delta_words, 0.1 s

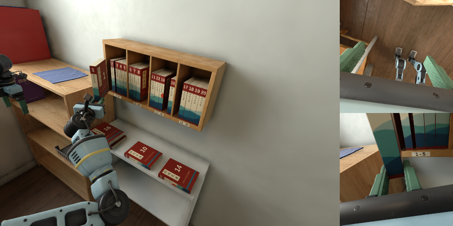R -295 385 688, 0 -2 100, 100 0 0, 26. L -679 463 670, 0 100 0, 93 0 -36, 110. Base. Camera 685, 6 52 85, 99 -12 0

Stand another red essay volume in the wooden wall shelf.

R right 1 up 1 away 2 tipaway 0 close 26 L right 0 B500500500
